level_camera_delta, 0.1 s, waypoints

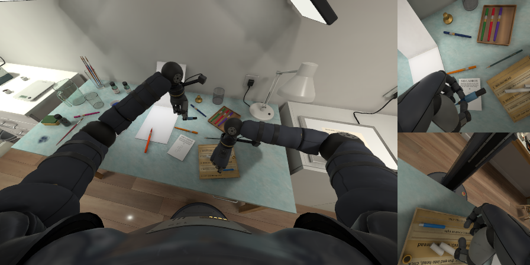R 110 616 248, 1 97 23, -37 22 -90, 11, tips 17 29 106, 17 66 108, 6 43 74, -10 40 66, -21 39 60. L -60 475 393, 9 81 -57, 3 -58 -82, 0, tips 17 -36 106, 19 -56 108, 6 -45 63, -10 -43 56, -21 -39 52. Base. Head 0 55. Camera 700, 0 82 57, 100 0 0

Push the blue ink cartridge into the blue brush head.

R503509491501480499499t500500501i500500500m500500500l499500500 L500501500500500499500t501495498i501506497m500501501r500501500l501500500 B500500500
